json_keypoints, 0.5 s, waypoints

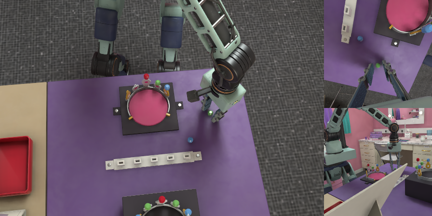R 478 268 24, 0 0 -100, -73 -68 0, 32. Camera 866 126 947, -38 0 -93, -11 99 4
{"arm": {"points": [478.6, 267.5, 144.5, 497.1, 285.7, 24.5, 459.4, 250.4, 24.5]}}

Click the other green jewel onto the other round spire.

{"arm": {"points": [478.4, 267.5, 144.3, 485.5, 274.9, 24.3, 470.9, 261.2, 24.3]}}
